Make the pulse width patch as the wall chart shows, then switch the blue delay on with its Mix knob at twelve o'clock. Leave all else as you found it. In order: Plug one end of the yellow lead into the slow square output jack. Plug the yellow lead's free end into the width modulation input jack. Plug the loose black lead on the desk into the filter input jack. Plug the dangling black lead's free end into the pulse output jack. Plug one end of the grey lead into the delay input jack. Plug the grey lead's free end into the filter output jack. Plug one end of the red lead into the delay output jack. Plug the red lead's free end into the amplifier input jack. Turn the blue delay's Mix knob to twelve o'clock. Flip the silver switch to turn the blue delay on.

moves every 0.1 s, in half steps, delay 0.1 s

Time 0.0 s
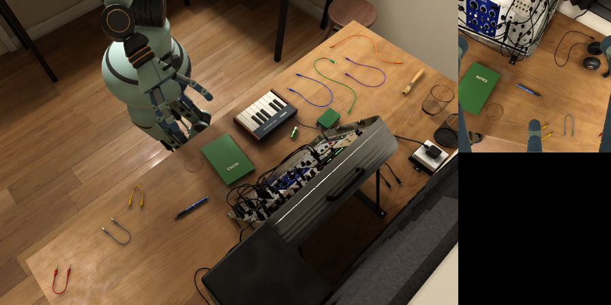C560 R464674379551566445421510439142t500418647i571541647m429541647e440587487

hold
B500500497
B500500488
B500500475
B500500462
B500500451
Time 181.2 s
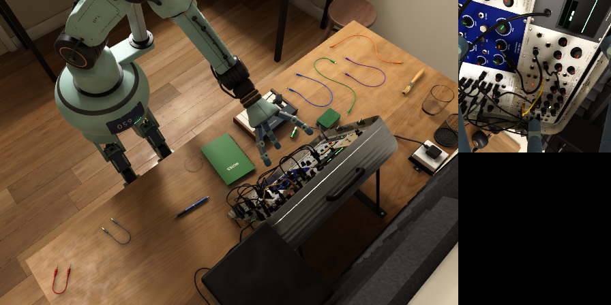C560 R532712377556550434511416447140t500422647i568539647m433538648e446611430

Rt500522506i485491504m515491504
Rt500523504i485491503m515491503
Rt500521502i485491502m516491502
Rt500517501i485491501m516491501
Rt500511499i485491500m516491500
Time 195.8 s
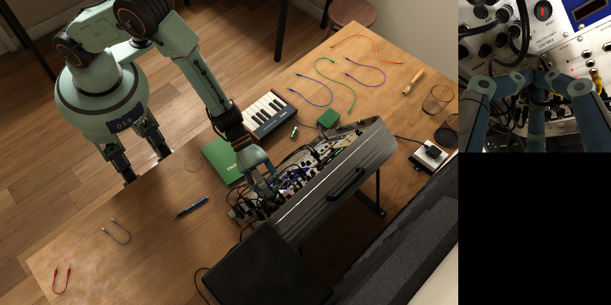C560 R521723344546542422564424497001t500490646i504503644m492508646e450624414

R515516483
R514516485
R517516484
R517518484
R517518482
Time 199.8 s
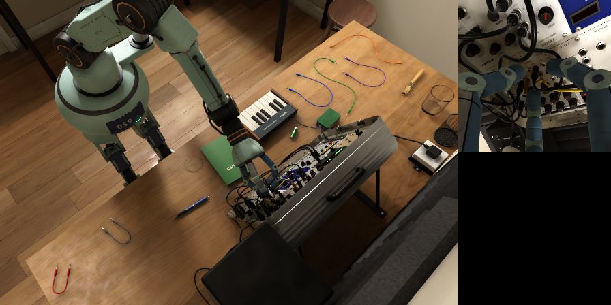C560 R518722350545541421565424497030t500479646i524509647m481511647e449621417

R496494507i499501500
R494494507i497502500
R495496505i495501500
R497498503i495501499
hold
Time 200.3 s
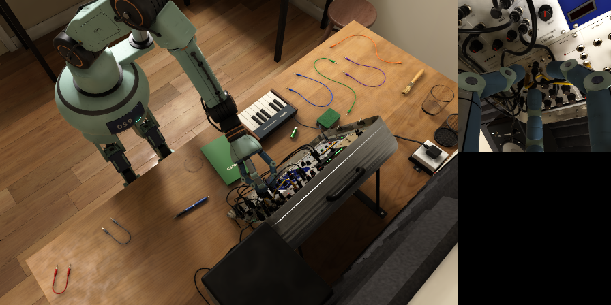C560 R517721351545541421565424497027t500479646i521511647m482511647e448619418

hold
R493496509i499500500
R485490517
R481486522
R480482526501500502500
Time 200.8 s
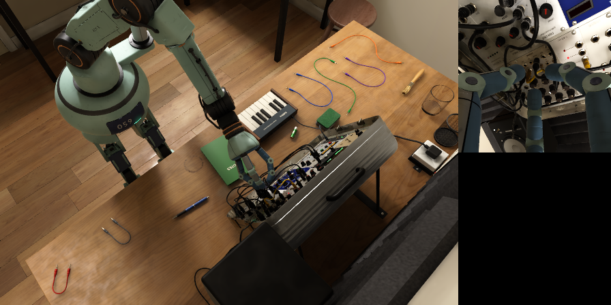C560 R514719354545541421565424497026t500479646i519511647m482511647e447617419

R474476532
R467474536
R471476531
R481484522
R490492512
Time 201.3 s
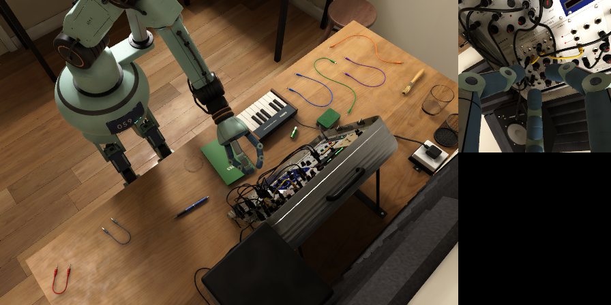C560 R507713362545542421565424497026t500479646i519511647m482511647e441609425

hold
hold
hold
Rt500497501i502501501m498501501
Rt500482505i515508505m485509505
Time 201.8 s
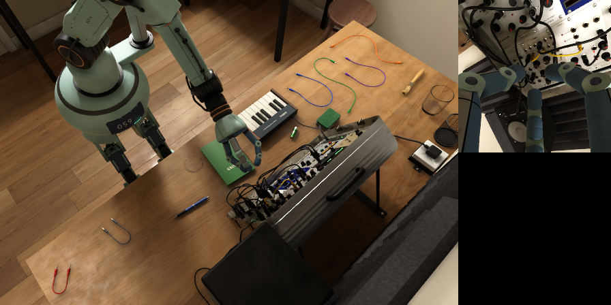C560 R507712363545542421566425497027t500479647i519511647m481511647e440609425

Rt500462506i534519505m466520505
Rt500450501i545526500m454526500
Rt500456495i540523495m460523495
Rt500472494
Rt500487496i511507496
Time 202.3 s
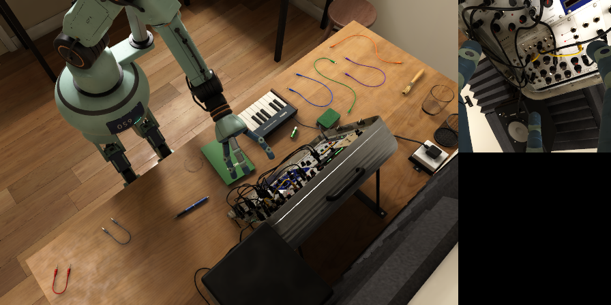C560 R507712363545542421566425497140t500422648i567539648m433539648e440609425

hold
hold
R481506495501500502500t500503500i498499500m502499500
R458514488505500504500t500514500i490494500m510494500
R435520482510500507500t500513500i490494500m510494500
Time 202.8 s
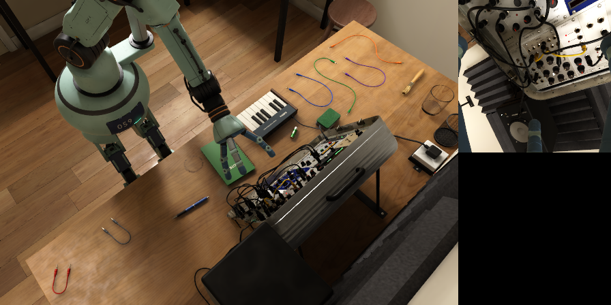C560 R502714362544544422567426496140t500422647i567539647m432539647e439608424

R417526477516502511500t500511500i491494500m509495500
R409528475520502512500t500506499i491495499m509495499
R405530476521502512500t500505500i491495500m510495500
R405528476519504514500t500505500i490495500m510495500
R406530474521506514500t500506500i490494500m510494500
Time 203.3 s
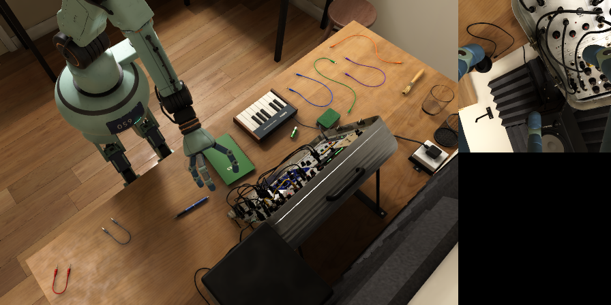C560 R478722355538561430574435483108t500435647i552530647m448530647e427603418

R406530474521506512500t500507500i490494500m510494500
R406530474521508512500t500508500i490494500m510494500
R406530474523508513500t500508500i490494497m510494497
R408530474525508515500t500508500i490494494m510494494
R408528474525508515500t500508500i490494490m510494490
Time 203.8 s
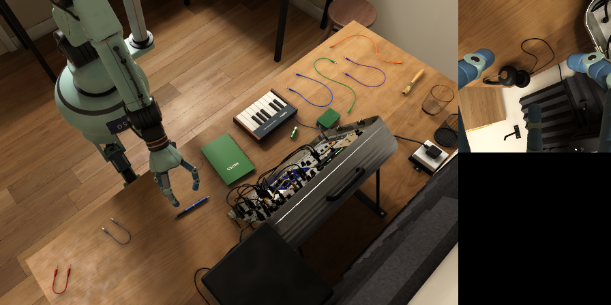C560 R451731349525578443579450465076t500447647i537521644m463521644e417601412

R406530472525508513500t500508500i489494489m511494489
R406530472525510513500t500512494i490494491m510494491
R410528473525508515500t500512491i491495495m509495495
R435520480520506512500t500512488i492495498m508495498
R460514489512504508500t500512491i493496500m506496500
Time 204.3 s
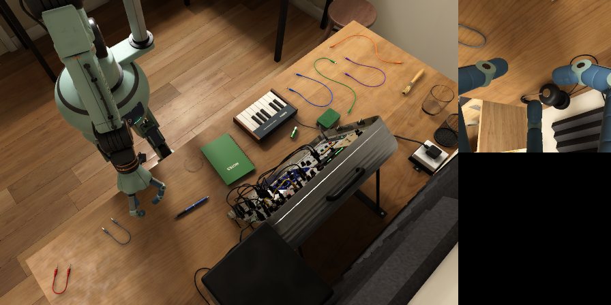C560 R428738342512591461581469451043t500464638i523513633m478513633e409603404

R469510491509502507500t500510494
R473508492507502504500t500507498i496498500m504498500
R474508491508502502500t500505499i497498500m504498500
R474508491508502502500t500504500
R473508492508502502500t500507500
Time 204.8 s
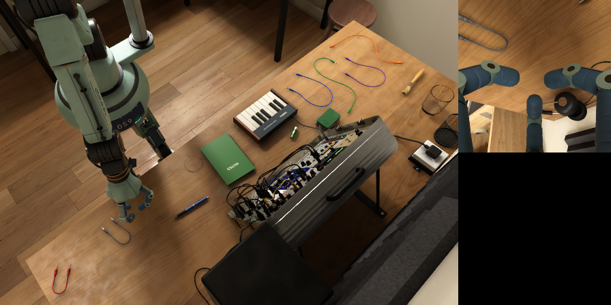C560 R421741341507595468581476447026t500475633i516509633m484509633e407605401

R456514488515502506500t500504499i498499498m502499498
R427524478523504513500t500506497i493496495m507496495
R410530473529506516500t500501499i497499499m503499499
R406532472531506517500t500504498i494497497m506496497
R416534474529504516500t500500502i504502503m496502503
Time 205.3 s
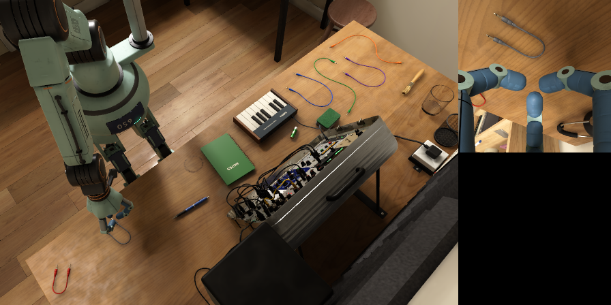C560 R401747336496599490580497441014t500482631i512507630m489507630e401612390

R435538480525502513500
R460544487518502509500
R481550493511502505500
R496548499507502504500
R500542500508500502500
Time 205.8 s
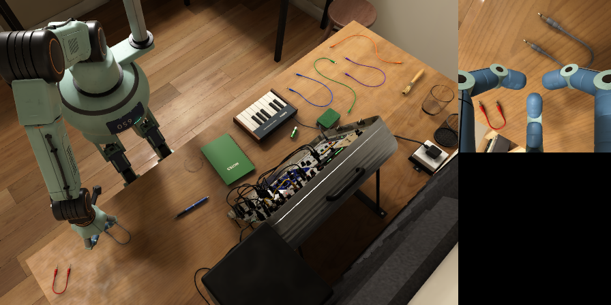C560 R391759333489599506579513440020t500482633i516509633m485509633e398625378

R502528501506500502500
hold
R500500500
hold
R500500500
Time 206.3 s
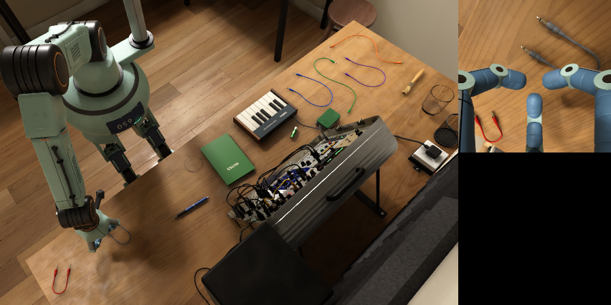C560 R391763333488599509579515440020t500482633i516509633m485509633e398628375

R501508504500498500500
R500520515
R501528519500496500500
R501530517
R501526513500498500500
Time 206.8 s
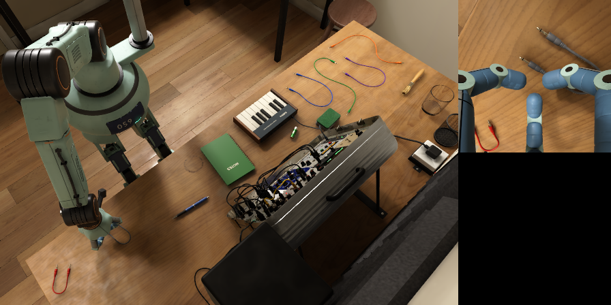C560 R391768336488599509580515442020t500482633i516509633m485509633e399630374

R498524506
R499516502
R500506500
hold
hold
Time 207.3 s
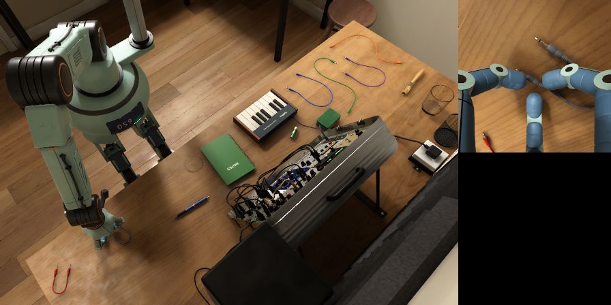C560 R391772337488599508580515442020t500482633i516509633m485509633e399633373

hold
R500504500
R500508500
R500510500
R500510500
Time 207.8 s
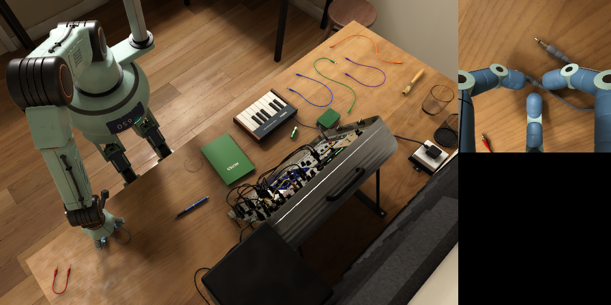C560 R391773337488599508580515442020t500482633i516509633m485509633e399634372

R500510500
R500512500
R500500500
hold
Rt500500501
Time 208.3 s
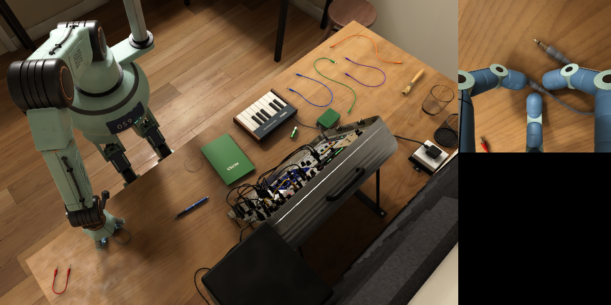C560 R391774337488599508580515442020t500482632i516509633m485509633e399634372

R500500500
hold
hold
R500502500501500498500t500505500i495498500m504498500
R500502500499500498500
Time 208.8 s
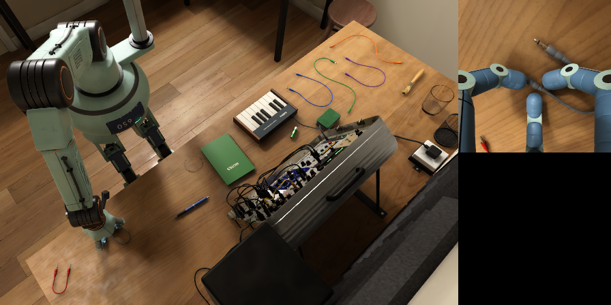C560 R391774337488599509581515443019t500483633i515508633m485509633e399634372

R500502500499500498500t500502500i495498500m505498500
R501504498t500498500i495497500m505497500
R501506498i496497500m504497500
Ri495497500m505497500
Rt500500501i499499499m501500499
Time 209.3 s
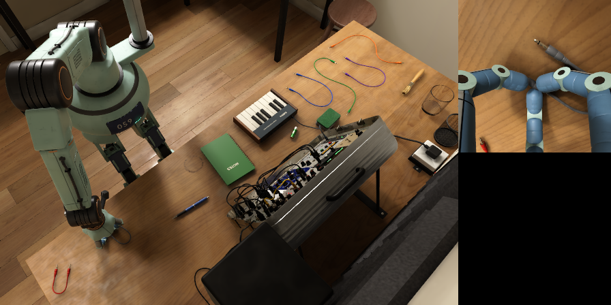C560 R391774337489599508581514442009t500483631i509505633m491505633e399634372

R500506500t500504499i495498496m505498496
Ri494497495m506497495
Rt500505499i493496495m507496495
Rt500505499i492495494m508495494
hold
Rt500506498i491495493m510495493
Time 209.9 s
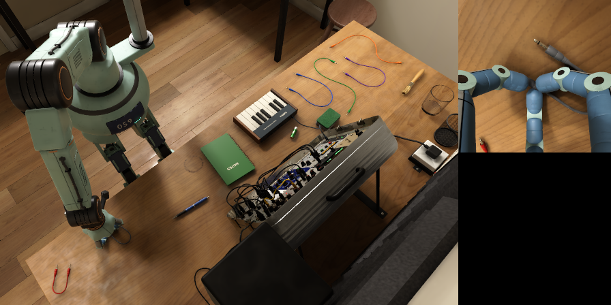C560 R391774337489599508581514442009t500484631i509505633m491505633e399634372

Ri490494492m510494492
hold
Rt500507497i489493491m512493491
Rt500508497i488493490m512493490
hold
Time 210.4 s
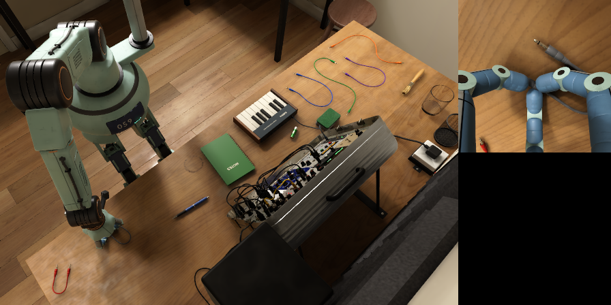C560 R391774337489599508581514442009t500484631i509505633m491505633e399634372

R500502500t500509496i487492489m514492489
R500490500i486492488m514492488
R500476500
R500466500
R500464500
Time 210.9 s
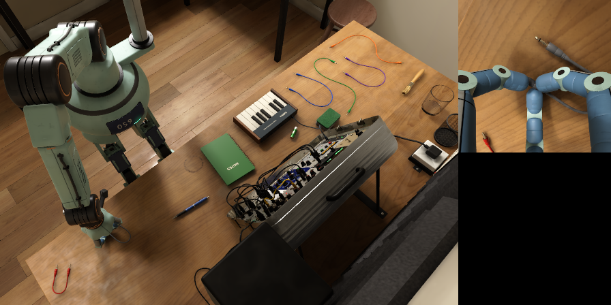C560 R391770337489599508581513442009t500484632i509505633m491505633e399631374

R500466500
R500472500
R500484500
hold
hold
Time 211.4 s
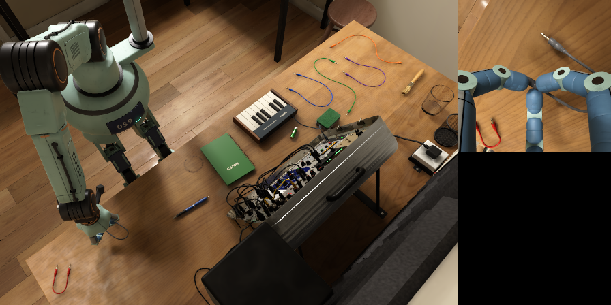C560 R391764337489599508581513442009t500484632i509505633m491505633e398627376

hold
Rt500504505
Ri491495493m509495493
Rt500505503
Ri490498494m508499495
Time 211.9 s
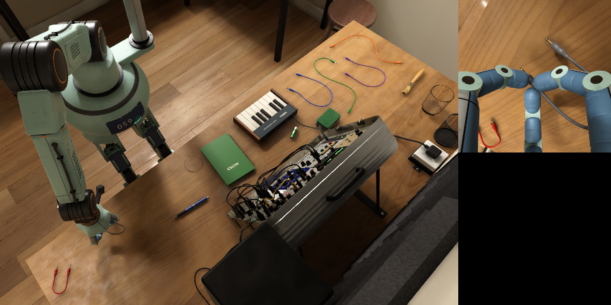C560 R391764337489599508581513442006t500486638i509503633m491503632e398627376

Rt500505499
Rt500505500m508499496
Rt500505500i493499496m506500497
hold
hold
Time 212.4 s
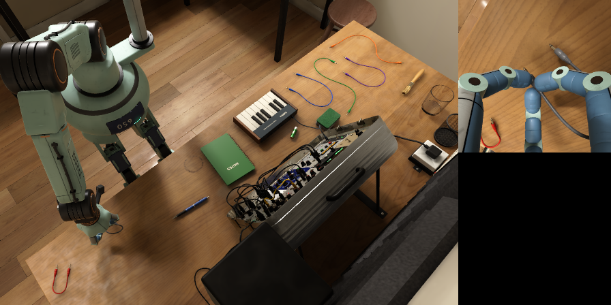C560 R391764337489599508581513442005t500488640i509504633m490504633e398627376

hold
hold
Rt500503500
Rt500504501
hold
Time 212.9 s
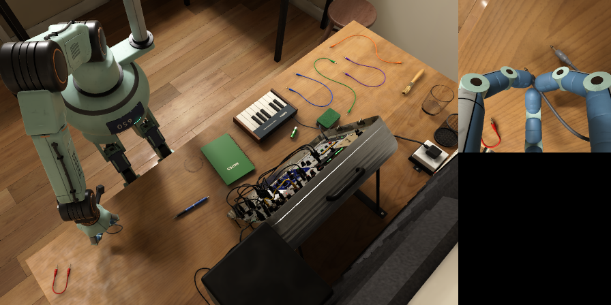C560 R391764337489599508581513442005t500489641i509504633m490504633e398627376

Rt500503501
Rt500503501
Rt500503501
hold
hold
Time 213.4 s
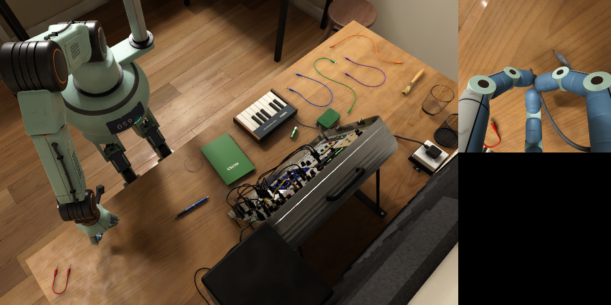C560 R391764337489599508581513442004t500491644i509504633m490504633e398627376

hold
R501478502
R505454504
R507430504
R512416508
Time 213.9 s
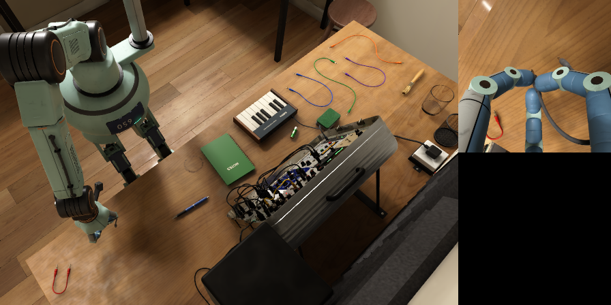C560 R392755338489599508581513442004t500491644i509504633m490504633e398620381

R536420514
R561436521
R582460525
R592482526
R597494525
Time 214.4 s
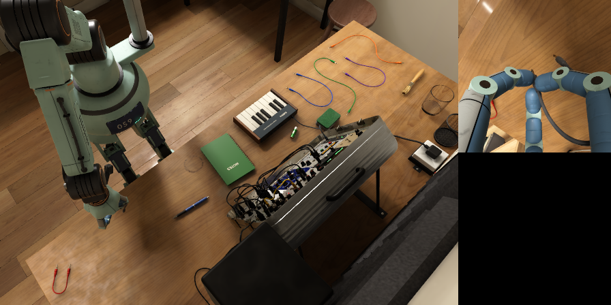C560 R409740343489599508581514443004t500491644i509504633m490504633e406611392

R599494526
R596494529501498498500
R595494531499496496500
R594494535493494490500
R592494542486488484500
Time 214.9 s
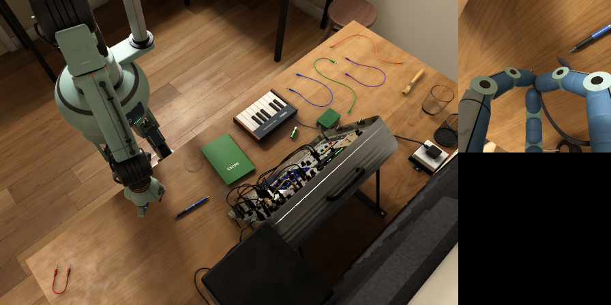C560 R436739351492600505583510444004t500491644i509504633m490504633e417610399

R585494551481482478500
R584494557476476473500
R581492558473474470500
R579492558473474472500
R579494558470472473500
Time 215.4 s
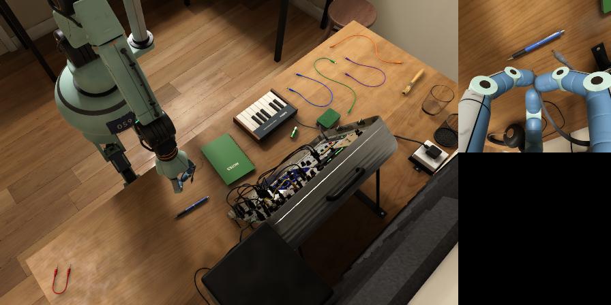C560 R460737366516597483591479465004t500491644i509504633m490504633e420602412

R579496558470472475500
R583494559470472475500
R587492562469474477500
R587494562467474478500
R583496559466474480500
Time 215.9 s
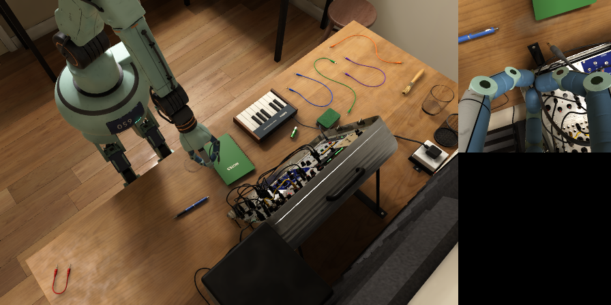C560 R483735381542583463589454498004t500491644i509504633m490504633e428603421

R583496559464474480500
R584494557464476480500
R584496557462476479500
R582498556462478479500
R583500552460482479500
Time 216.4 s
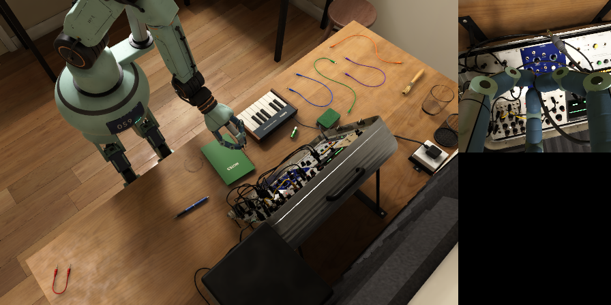C560 R507733396565558450576445534004t500491644i509504633m490504633e446612429

R581502543462484479500
R569510519471490484500
R556520493484494489500
R545528473
R535528464499498498500
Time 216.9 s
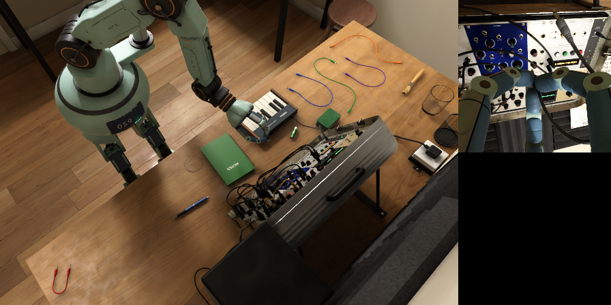C560 R525737399575538446566446553004t500491644i509504633m490504633e460627431

R528526466
R522520475500500500500
R513510485
hold
hold
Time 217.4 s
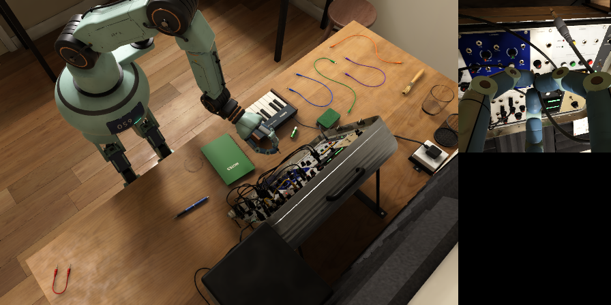C560 R530741393575538446566446553004t500491644i509504633m490504633e463632427

hold
hold
R507506491
R513512483500502500500
R516516480502504501500
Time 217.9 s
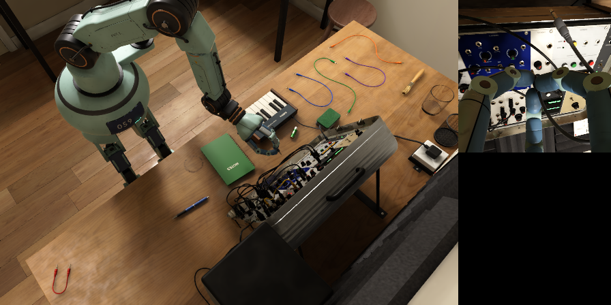C560 R531742391575538445566446552004t500491644i509504633m490504633e463634427

R518516480
R518516480502502499500
R519514478
R518514480501502498500
R514512485
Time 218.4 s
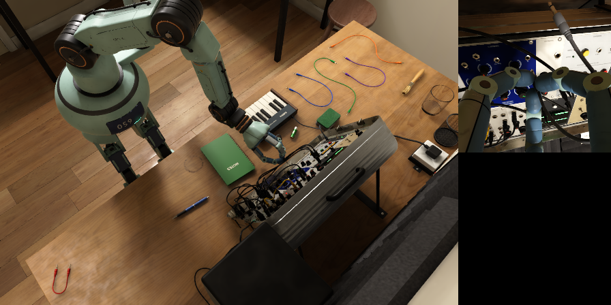C560 R536746385574538444566445550004t500491644i509504633m490504633e465639424

R507506491
hold
R500500500
hold
hold
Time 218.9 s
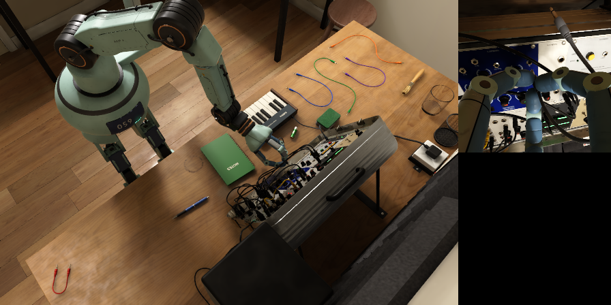C560 R537747384574538444566444550004t500491644i509504633m490504633e466640423

hold
hold
hold
R501504498
R501508496
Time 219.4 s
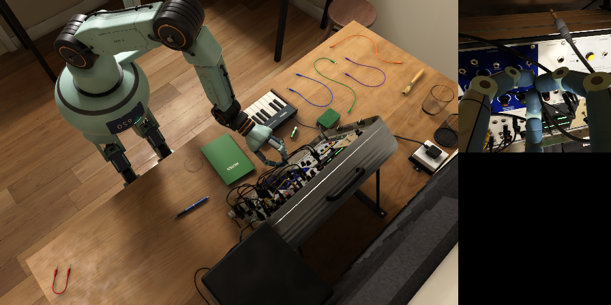C560 R537747384574538444566444550004t500491644i509504633m490504633e466641423

R502510494
R502508494
R504506495
R504504495500498500500
R504502495
